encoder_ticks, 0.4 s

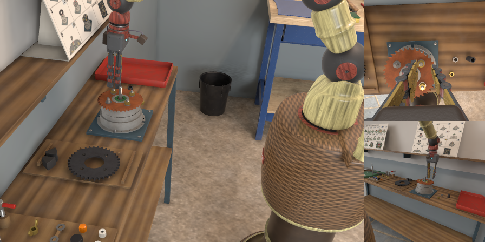R joints 7 30 25 70 2 51 -8, 716 -54 148, 8 -1 -100, -1 -100 1, 30. Torso joints 247. Base. Camera 373 1166 800, 7 -84 -54, -99 -12 6
2131,2390,2335,2840,2070,2630,1960,30,247,0,0,2048

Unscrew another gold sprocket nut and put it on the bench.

2125,2394,2335,2836,2074,2628,1963,30,247,0,0,2048
